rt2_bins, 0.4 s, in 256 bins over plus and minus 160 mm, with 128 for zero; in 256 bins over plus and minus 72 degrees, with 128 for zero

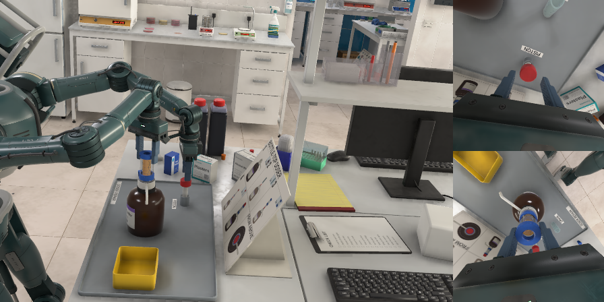R 475 -5 252, 0 0 -100, -86 52 0, 44. L 590 164 127, 0 0 -100, -16 99 1, 53. Base. Camera 629 -1419 891, 5 92 -39, 100 -2 9

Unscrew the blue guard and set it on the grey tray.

0 128 127 127 128 128 105 119 128 128 128 128 128 128 132 128 128 128
